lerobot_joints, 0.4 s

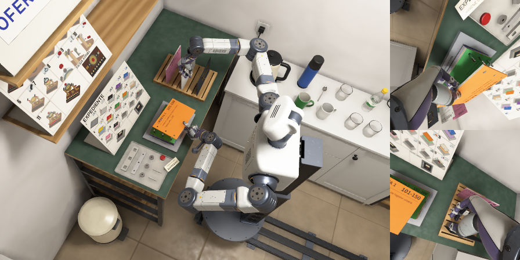R joints 74 78 -67 98 83 -87 43, 482 -441 235, -38 23 -90, 84 -32 -44, 9, tips 15 35 124, 24 59 125, 6 59 125, -10 40 66, -22 39 60. L joints 53 5 -95 108 2 -71 -107, 446 -193 133, 78 -62 3, 0 4 100, 0, tips 15 -37 124, 25 -50 126, 6 -51 125, -10 -43 55, -22 -42 51. Torso joints 778. Camera 398 645 1703, -1 -46 -89, -98 -17 10
{"right_j1.pos": 73.9, "right_j2.pos": 77.9, "right_j3.pos": -66.7, "right_j4.pos": 98.5, "right_j5.pos": 83.3, "right_j6.pos": -87.3, "right_j7.pos": 43.1, "right_grip.pos": 10, "right_thumb_x.pos": 14.7, "right_thumb_y.pos": 34.7, "right_thumb_z.pos": 124.1, "right_index_x.pos": 23.5, "right_index_y.pos": 59.0, "right_index_z.pos": 125.4, "right_middle_x.pos": 6.1, "right_middle_y.pos": 58.8, "right_middle_z.pos": 124.7, "right_ring_x.pos": -9.6, "right_ring_y.pos": 40.5, "right_ring_z.pos": 66.1, "right_little_x.pos": -21.7, "right_little_y.pos": 38.8, "right_little_z.pos": 59.7, "left_j1.pos": 53.3, "left_j2.pos": 5.2, "left_j3.pos": -95.0, "left_j4.pos": 108.0, "left_j5.pos": 2.4, "left_j6.pos": -71.0, "left_j7.pos": -107.3, "left_grip.pos": 0, "left_thumb_x.pos": 15.3, "left_thumb_y.pos": -37.1, "left_thumb_z.pos": 124.2, "left_index_x.pos": 24.7, "left_index_y.pos": -50.0, "left_index_z.pos": 125.7, "left_middle_x.pos": 6.1, "left_middle_y.pos": -50.8, "left_middle_z.pos": 124.9, "left_ring_x.pos": -10.0, "left_ring_y.pos": -43.3, "left_ring_z.pos": 55.4, "left_little_x.pos": -21.8, "left_little_y.pos": -41.9, "left_little_z.pos": 50.8, "t1.pos": 778.2}

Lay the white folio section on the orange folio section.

{"right_j1.pos": 65.5, "right_j2.pos": 91.3, "right_j3.pos": -68.7, "right_j4.pos": 97.9, "right_j5.pos": 78.4, "right_j6.pos": -57.2, "right_j7.pos": 25.2, "right_grip.pos": 10, "right_thumb_x.pos": 14.0, "right_thumb_y.pos": 35.0, "right_thumb_z.pos": 124.2, "right_index_x.pos": 23.5, "right_index_y.pos": 59.0, "right_index_z.pos": 125.4, "right_middle_x.pos": 5.3, "right_middle_y.pos": 58.6, "right_middle_z.pos": 124.8, "right_ring_x.pos": -9.6, "right_ring_y.pos": 40.6, "right_ring_z.pos": 65.5, "right_little_x.pos": -21.5, "right_little_y.pos": 38.7, "right_little_z.pos": 59.7, "left_j1.pos": 53.0, "left_j2.pos": -1.1, "left_j3.pos": -92.5, "left_j4.pos": 97.8, "left_j5.pos": 8.0, "left_j6.pos": -73.1, "left_j7.pos": -107.1, "left_grip.pos": 0, "left_thumb_x.pos": 21.3, "left_thumb_y.pos": -80.3, "left_thumb_z.pos": 98.2, "left_index_x.pos": 16.3, "left_index_y.pos": -26.9, "left_index_z.pos": 113.0, "left_middle_x.pos": 4.1, "left_middle_y.pos": -31.8, "left_middle_z.pos": 112.9, "left_ring_x.pos": -10.1, "left_ring_y.pos": -43.6, "left_ring_z.pos": 55.2, "left_little_x.pos": -21.3, "left_little_y.pos": -41.9, "left_little_z.pos": 50.7, "t1.pos": 778.7}
